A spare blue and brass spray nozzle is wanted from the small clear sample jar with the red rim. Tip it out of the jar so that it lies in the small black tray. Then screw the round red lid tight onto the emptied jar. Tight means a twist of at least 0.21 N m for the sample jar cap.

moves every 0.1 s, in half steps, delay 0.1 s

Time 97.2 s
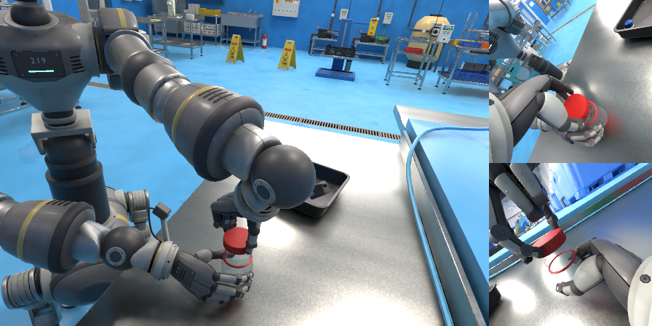C529 R503609343580532551555497416048t511509604i517569605m504570605r489570602l477566592e379582351 L503590343500600499553500415050t513489604i520424607m505430606r491464547l481465543e460535376

R535492528 L535492528500502500500e516482510
R544492536 L543496535500504500500e519488510
R545496538 L545500538500504500500e519496510
R544502536 L544502536500504500500e519500510
R541502533 L541502533500504500500
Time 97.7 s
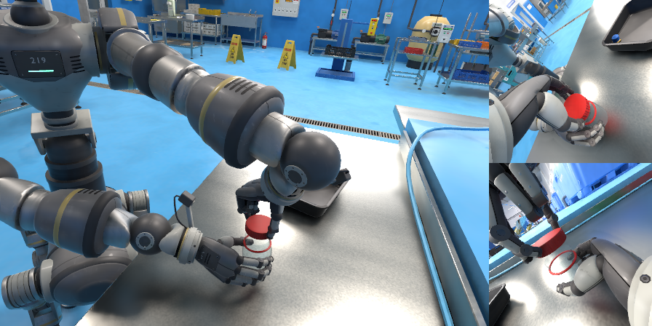C529 R515608353580532551555497416048t511509604i517569605m504571605r489571602l477566592e390580360 L515589353499600499550500414050t513489604i520424607m505430606r491464547l481465543e465533378

R533504527 L533506527500504500500
R524506519t502530493i500485498m500491499r501495499 L524508519
R515508511 L515508511
R508504506 L508506506
R503504503498500501500
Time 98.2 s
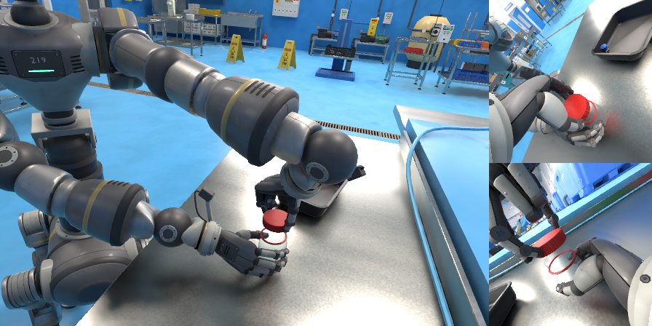C529 R520609357580532551555497416048t512509604i518569605m503571605r490570602l477566592e398577367 L520591357499600499549500413050t513489604i520424607m505430606r491464547l481465543e469534380

hold
R500502500 L500500500
hold
L500500500
L497504500500500497500
L496508501502500496500
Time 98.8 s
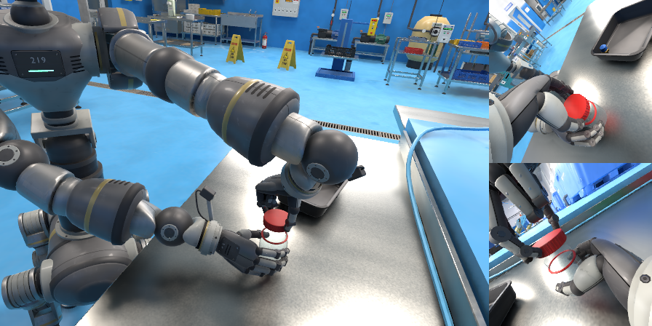C529 R520609357580533551555497416048t513509604i518569605m503571605r490570602l477566592e398577367 L520591357500600499549499413050t513489604i520424607m505430606r491464547l481465543e468534380

L497510500502500496500
L500512500
L501510502
L501508502
L502506499
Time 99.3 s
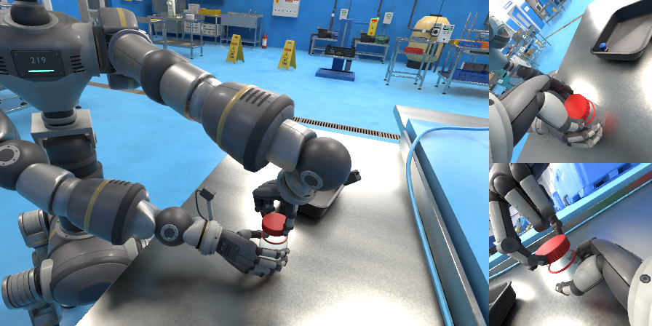C529 R520609357580533551555497416048t513509604i518569605m503570605r490570602l477566592e398577367 L519594357502600500549499413050t513489604i520424607m505430606r491464547l481465543e467535379

L502506499
L500506500
L500508500
L500508500
L502508499
